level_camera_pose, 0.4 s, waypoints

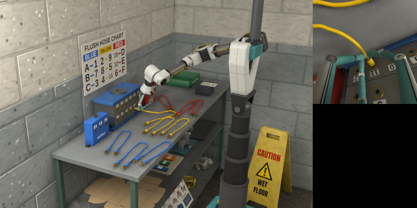R -94 971 2284, -26 93 27, -96 -23 -13, 5, tips 0 -4 198, 13 5 198, -6 -7 195. Base. Camera 1027, 0 38 93, 100 -1 0
R477743821474593527404477487005t500500500i500500500m500500500 B500500500

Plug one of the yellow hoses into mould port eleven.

R477743821473592528404475487014t500486502i503504502m491516504
